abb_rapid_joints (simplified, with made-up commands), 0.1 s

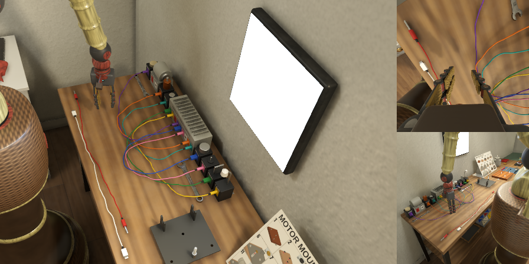R joints -22 29 37 99 -2 14 -43, 478 177 89, 1 -1 -100, 92 -38 1, 46. Torso joints 398. Base. Camera 199 -1050 1290, 37 57 -73, 90 -42 12
MoveAbsJ [-21.8,28.8,37.0,99.4,-2.4,14.2,-43.3], v10, fine, tool0;
g_MoveTo 45.8;
Set_torso [397.5];
Set_base [0.0,0.0,0.0];

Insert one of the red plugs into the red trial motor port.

MoveAbsJ [-29.2,28.5,37.4,100.0,-0.8,13.8,-46.4], v400, fine, tool0;
